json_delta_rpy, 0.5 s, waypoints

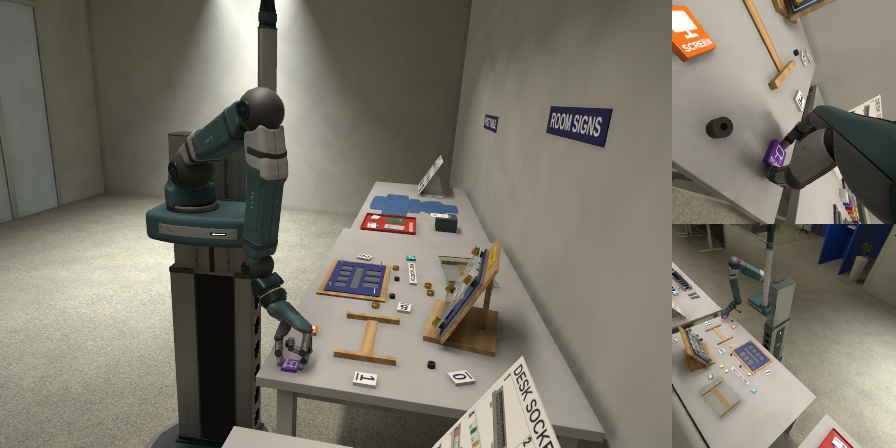R 316 331 15, 39 -6 -92, 16 99 1, 18, tips 14 24 124, 15 70 126, 6 43 69. Base. Camera 1186 497 606, -96 -9 -28, -11 99 5

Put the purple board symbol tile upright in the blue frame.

{"arm": {"position": {"x": 3.2, "y": -0.9, "z": -0.8}, "rotation": {"roll": 3.5, "pitch": 21.9, "yaw": -28.9}, "grip": 0.03, "thumb": {"thumb_x": 1.9, "thumb_y": 10.0, "thumb_z": -1.9}, "index": {"index_x": 1.7, "index_y": -11.0, "index_z": -2.0}, "middle": {"middle_x": 0.0, "middle_y": 0.1, "middle_z": -5.6}}}
